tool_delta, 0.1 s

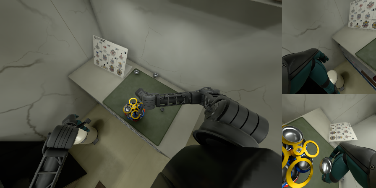R 10 667 315, 24 94 24, -67 -2 74, 32, tips 15 15 124, 15 79 125, 6 45 63, -10 43 56. L -346 567 95, 0 100 0, 76 0 -64, 96, tips 15 12 123, 21 -106 124, 4 -106 125, -13 -107 122. Base. Camera 1673, 0 89 45, 100 0 0

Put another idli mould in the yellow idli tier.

R533471480500500500485t501517498i502484498m500500500r500500500 L500500500500500500500 B500500500
